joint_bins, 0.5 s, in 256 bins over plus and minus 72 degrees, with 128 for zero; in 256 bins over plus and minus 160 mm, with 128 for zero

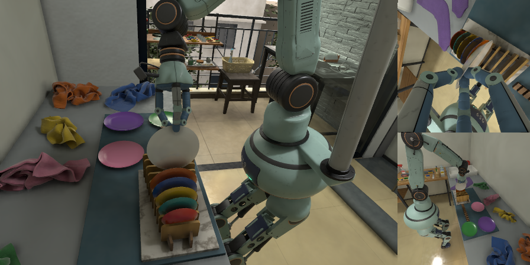R joints -1 -1 121 40 57 67, 352 138 248, 0 53 -84, -1 -84 -53, 0, tips 0 -10 145, 6 4 146, -4 4 146. Torso joints 243. Base. Camera 440 627 548, -24 -81 -53, -97 23 9

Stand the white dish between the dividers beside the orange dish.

124 133 130 123 120 134 20 128 128 128 128 128 128 128 128 128 128 128 128 128
